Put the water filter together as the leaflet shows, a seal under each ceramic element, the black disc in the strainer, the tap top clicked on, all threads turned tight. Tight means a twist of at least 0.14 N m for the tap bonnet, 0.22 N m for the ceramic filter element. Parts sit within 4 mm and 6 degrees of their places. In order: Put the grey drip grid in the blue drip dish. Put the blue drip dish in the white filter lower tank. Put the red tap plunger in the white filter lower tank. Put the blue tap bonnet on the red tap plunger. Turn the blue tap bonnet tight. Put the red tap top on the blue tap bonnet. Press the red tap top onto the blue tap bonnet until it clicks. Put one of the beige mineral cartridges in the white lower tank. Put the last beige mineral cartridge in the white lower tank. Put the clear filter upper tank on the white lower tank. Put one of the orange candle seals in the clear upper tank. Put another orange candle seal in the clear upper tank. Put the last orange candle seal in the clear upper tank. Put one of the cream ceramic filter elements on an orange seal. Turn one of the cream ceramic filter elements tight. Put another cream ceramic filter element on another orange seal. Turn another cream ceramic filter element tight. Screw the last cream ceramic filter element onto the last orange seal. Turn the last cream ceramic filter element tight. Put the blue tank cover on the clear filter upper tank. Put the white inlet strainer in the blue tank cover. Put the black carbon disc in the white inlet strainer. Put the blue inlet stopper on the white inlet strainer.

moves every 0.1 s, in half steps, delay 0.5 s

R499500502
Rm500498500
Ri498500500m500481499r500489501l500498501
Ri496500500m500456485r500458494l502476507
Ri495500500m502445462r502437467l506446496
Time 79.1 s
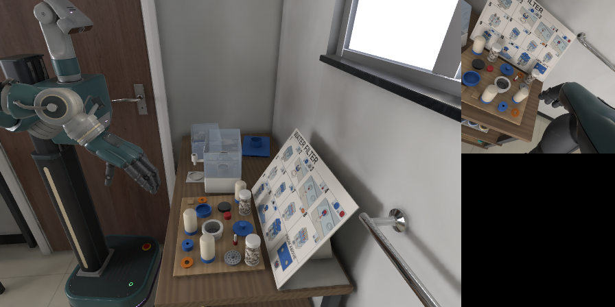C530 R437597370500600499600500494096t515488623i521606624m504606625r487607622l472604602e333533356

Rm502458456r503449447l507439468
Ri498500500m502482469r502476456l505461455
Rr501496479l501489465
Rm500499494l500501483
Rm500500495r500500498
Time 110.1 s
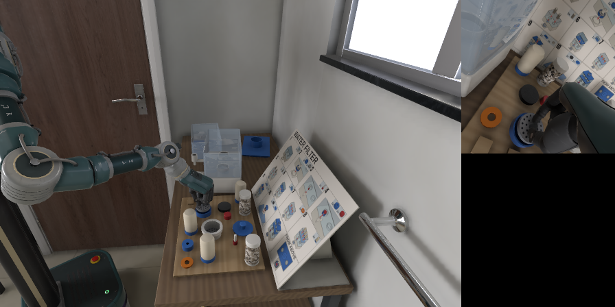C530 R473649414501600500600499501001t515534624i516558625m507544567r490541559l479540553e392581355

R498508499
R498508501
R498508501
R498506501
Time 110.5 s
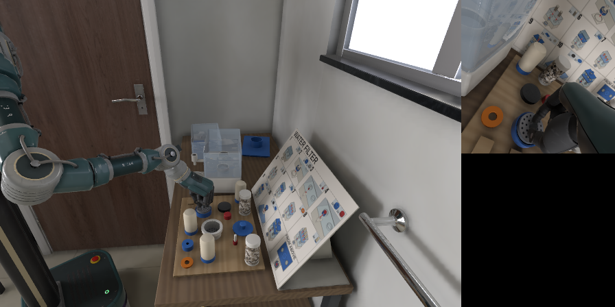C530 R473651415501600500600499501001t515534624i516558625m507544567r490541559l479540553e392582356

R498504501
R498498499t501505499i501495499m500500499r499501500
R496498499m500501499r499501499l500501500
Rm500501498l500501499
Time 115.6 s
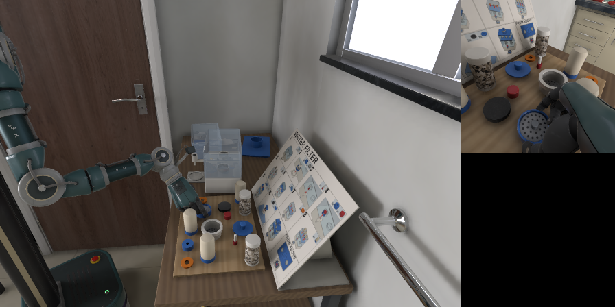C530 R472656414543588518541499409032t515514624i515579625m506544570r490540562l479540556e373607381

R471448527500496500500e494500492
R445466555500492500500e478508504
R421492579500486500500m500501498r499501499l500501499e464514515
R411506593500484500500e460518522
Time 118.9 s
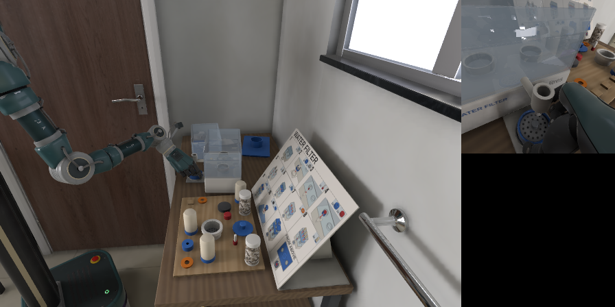C530 R459657471535589530567498426033t514514624i516579625m506545563r490543556l478542551e377610408

hold
hold
Rt502514499
Rt501507500i500493500
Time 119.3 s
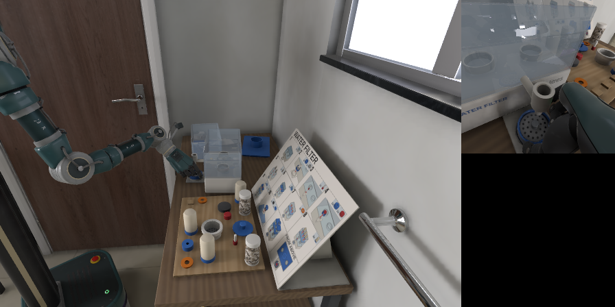C530 R459657471535589530567498426033t514514624i516579625m506545563r490543556l478542551e377610408

R498500499500498500500t500500499i500501500
Rt500499500
Rt500498500i501501500
R498498501t500498500i500502500
R498496501t500497500i500503500
R496486499t500497500i499504500m500499505r500499502l500499501
R490474493500502500500m500499506r500498506l501498505
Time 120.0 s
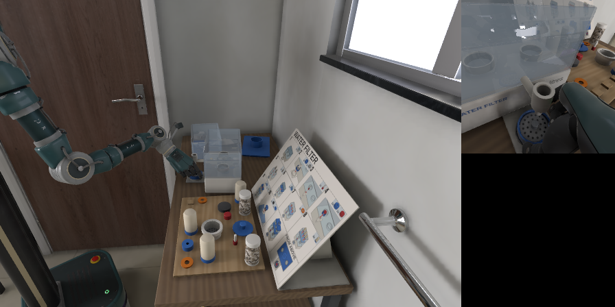C530 R459657471535589531568499427035t514513624i515581626m506545563r490543556l478542551e377610407

R470476475t501499500m500500506r500498504l500498504
R453482453t501504501i500498500m500499508r500498508l501498507
R463482427495494503500t501510501i500492500
R488478407490488505500t500512500i500489500e498488408
R512474393485482508500t500510500i500489500e518474397
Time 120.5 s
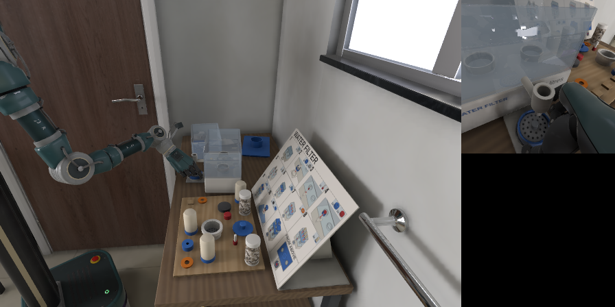C530 R459655471535589530568498427040t514509624i515584626m506545565r490543557l478541551e376610407

R525472384484480512500t500509500i500487500e525462393
R534470383484478512500t500509500i500494500e528452396
R540472383482478511500t500503500i500494500e531444401
R549476387482480511500t500501500e536440413
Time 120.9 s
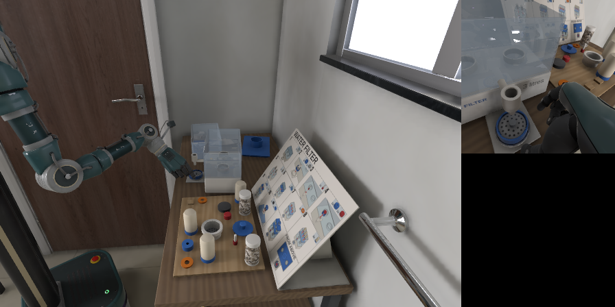C530 R452651459533590529569498428032t515515625i515580626m506543574r490540565l479539559e372610392

R559478390485480510500t500504499i500493499m500500499e539436424
R570482395485482510500t500503500i500498500m499500500e539436438
R577484400485482510500e543438454
R582488405487482509500m500500501e545442467
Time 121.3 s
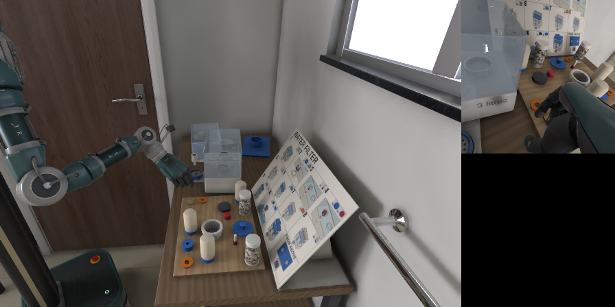C530 R459645431520596521581496441014t515527625i515568626m506543574r490540566l479539559e377600370

R583490408487484509500i500501500e545446480
R584488410488484507500e546454493
R581490413488486507500e545462503
R570494425488488505500
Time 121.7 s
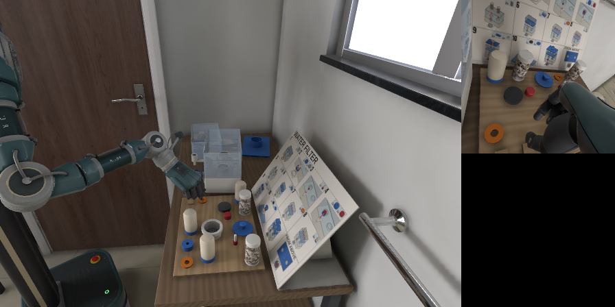C530 R472642411511598513587496452010t515529624i515564626m506543574r490540566l479539559e386587357

R553498440491490504500
R529510465495494503500
R510520486
R501516498498498499500
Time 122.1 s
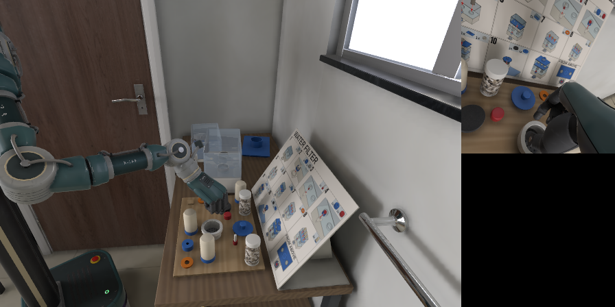C530 R490640391503600505593499463010t515529625i515565626m506543575r490540566l479539559e396577354

R498504499
hold
hold
hold
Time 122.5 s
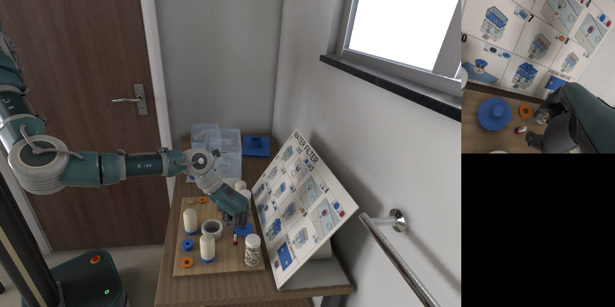C530 R500641380499600500595500469010t515529625i515565626m506543575r490540566l479539559e400576357

hold
R496496501
hold
hold
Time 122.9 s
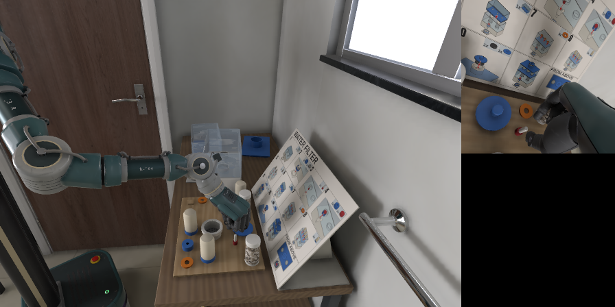C530 R500643380500600499595500470010t515529625i515565626m506543575r490540566l479539559e400576358

hold
R498508501
R498520501t500504500i500496500
R498530501t500505499i500496499m500500499
R496530499t500509498i501491498m500500497r500500498l500501498
R496524501t500501500i500499500m500501500r500500501l500500501
R496518501m500500501r500500501l500500501
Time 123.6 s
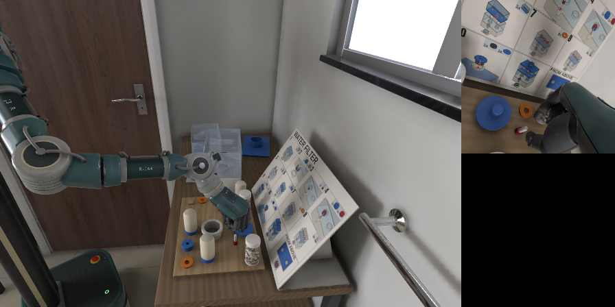C530 R500644380500600499595500470010t515529625i515565626m506543575r490540566l479539559e400576358

R498510501r500500501
Rt500502500i500498500
Rt500505500i501495500
Rt500506500
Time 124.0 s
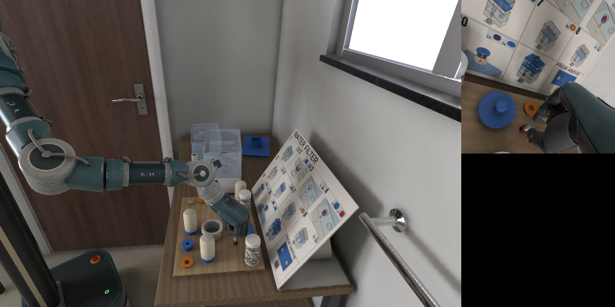C530 R500649380500600499595500470000t515536624i516558625m506543573r490540565l479539558e400579360

Rt500505500i501495500
Rt500502499i500498499
Rt500505498i500494498m500500499r500500499l500500499
Rt501510496i501490496m500500497r500500497l501500497
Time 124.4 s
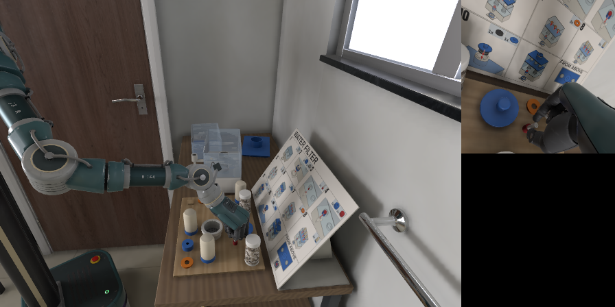C530 R500651380500600499595500470000t515536625i516558626m506543574r490540566l479539560e400580361

Rt501512496i502489496
Ri502489496m500500497r500500497l501501497
Ri502489496m500500497r500500497l501500497
Rm500500497r500500497
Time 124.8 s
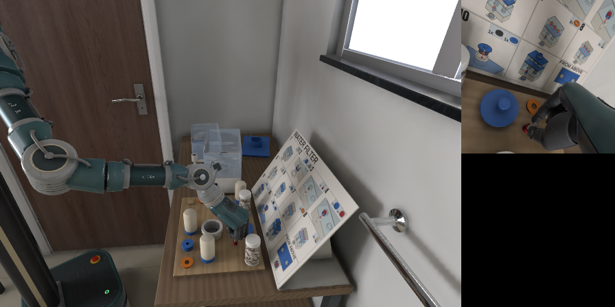C530 R500651380500600499595500470000t515537624i516557625m506543574r490540566l478539559e400580361

Rt501507498i501492498m500500497r500500497l500500498
R496494499t501504499i501495499m500500497r500500497l500501498
R498482499m500500497r500501498
R495466503
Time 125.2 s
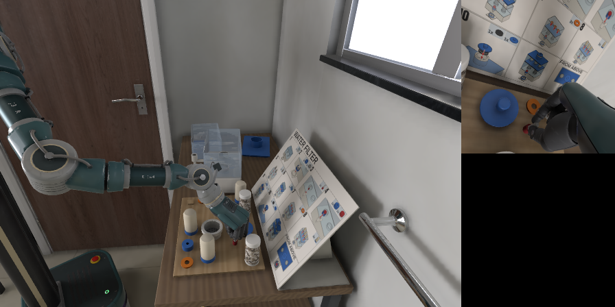C530 R500651380500600499595500470000t515538624i516556625m506544571r490540562l479540556e400580361

R484446512i500495498r499502500
R467436526
R441444552500498500500t501506498m500500501l500500501
R417460576500494500500t501507498i501494498m500501500e477486466
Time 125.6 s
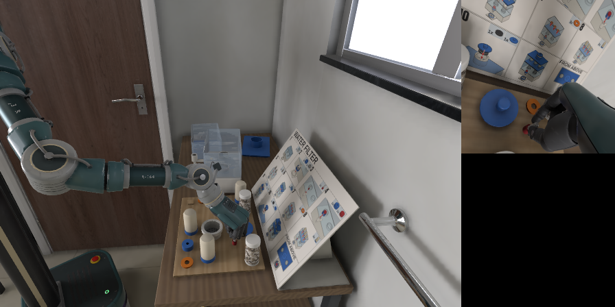C530 R500650380500600499595500470000t515537624i517556626m507544567r490540559l479540553e400579361

R405470589500494500500t501508497i501492497m500501499r500501499l500501499
R403470590500494500500t501509497i502491497m500501498r500501498
R403470590501494502500t501510497i502490497m500500498l500501498
R403470590501494502500t501511496i502489496m500500498r500501498
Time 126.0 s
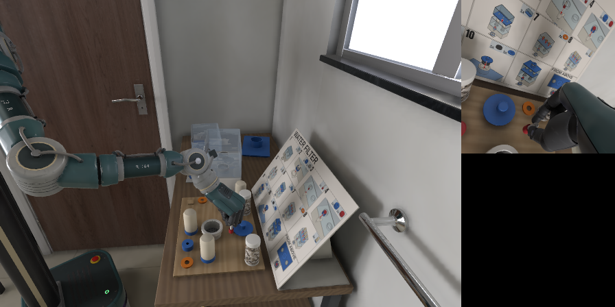C530 R492638388501600499596499471000t515538624i516556626m507544566r490542559l479540553e397575354

R408472596499494502500e497522518
R416472603499494502500l500500499e507532533
R435472615501492502500m500500499
R454474624502492501500
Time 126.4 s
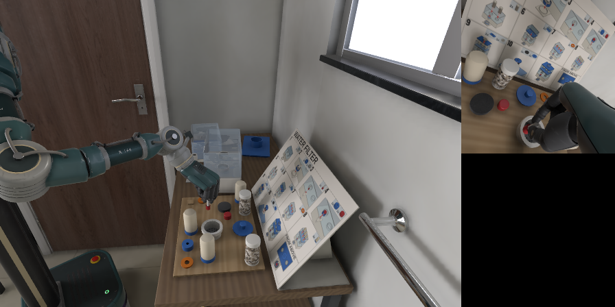C530 R474632404501600499597499474000t515538624i517556625m507545565r490543557l478541552e392576350

R477476629500492500500
R497480630500490500500
R512482631499490502500
R520484625500492500500t502508498i501493498
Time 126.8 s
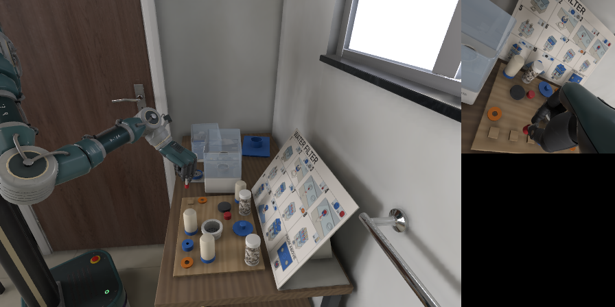C530 R457626425501600499598499479000t515538624i517555625m507545563r490543556l478542551e393583357

R521488608500492500500t501505499i500496499m500500501r500499501l501500501
R517494586502494501500m500500502l501500502
R508506552502496499500t501506498i501493497
R502518523t501508498i501492497e502500513
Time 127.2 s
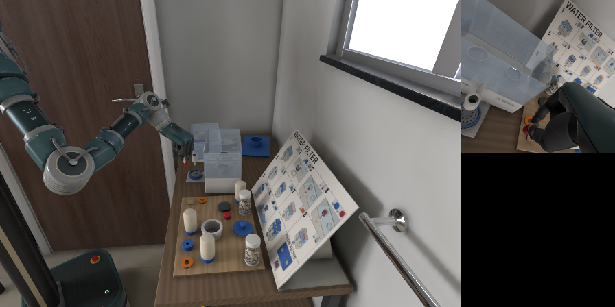C530 R456622453500600499599500485000t515538624i517555625m507545563r490543556l478542551e400592381

R499516504t501505498i501495498
Rm500499501r500500501l500499501
hold
Rm500499502r500499501
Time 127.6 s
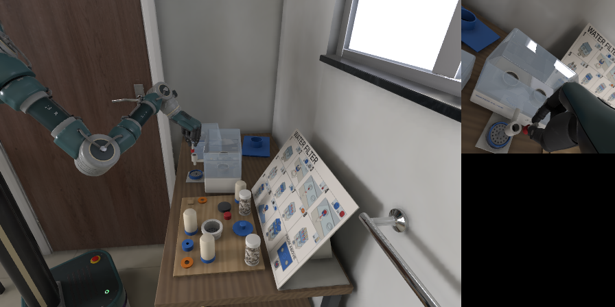C530 R460622472500600499599500490000t515538624i516556625m507545565r490542557l478541552e404593399

hold
R496500501502500494500
R493502502503500490500
R493506502500500492500
